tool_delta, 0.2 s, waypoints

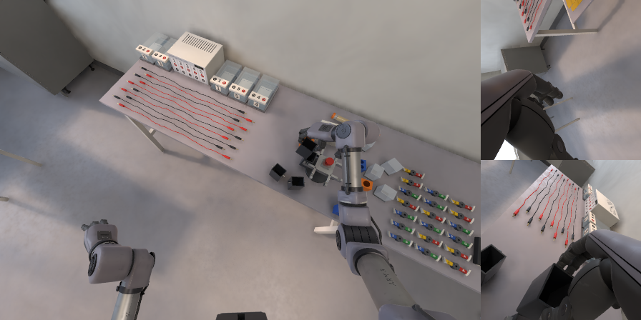R 286 703 342, 1 100 1, -79 0 61, 53, tips 14 13 124, 24 80 125, 5 80 125, -12 42 56, -28 39 52. L -449 655 -41, -68 64 -36, 24 -27 -93, 96, tips 15 12 123, 26 -105 124, 5 -106 125, -16 -106 122, -40 -102 103. Base. Camera 916, 0 93 36, 100 0 0

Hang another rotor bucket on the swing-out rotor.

R521437483499501492485t502523497i499490499m500489497r500500499l500500500 L500500500500500500500 B500500500
